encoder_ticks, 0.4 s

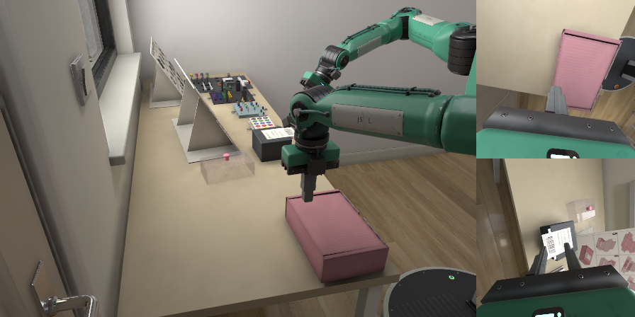R joints 79 102 -91 126 79 -40 -67, 475 -480 156, 61 19 -77, 79 0 62, 35. L joints 98 14 -103 77 100 -81 -28, 651 10 159, 0 0 -100, -100 0 0, 0. Torso joints 597. Base. Camera 935 637 625, -18 -86 -48, -98 22 -3
2947,3213,1016,3477,2947,1593,1285,35,3162,2203,872,2929,3187,1129,1732,0,597,0,0,2048

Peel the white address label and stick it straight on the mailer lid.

2885,3252,953,3507,2695,1799,1439,35,3162,2203,872,2929,3187,1129,1733,0,596,0,0,2048
